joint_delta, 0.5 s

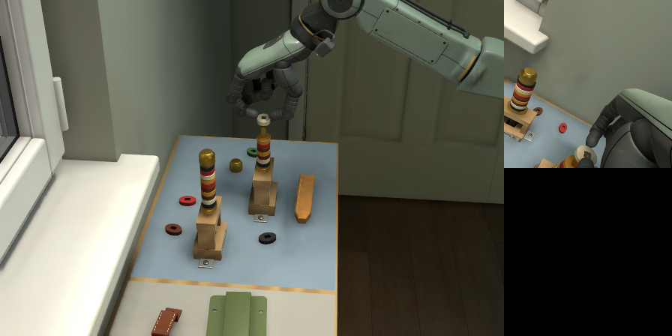R joints -11 -5 120 4 -78 0, 513 117 177, -1 5 -100, 98 22 0, 9, tips 23 36 129, 24 73 131, 8 54 76, -13 51 68. Torso joints 772. Camera 33 1152 813, 37 -76 -54, -90 -43 0

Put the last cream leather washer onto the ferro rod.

R500489465501547497491t501509496i501491496m500500500r500499500
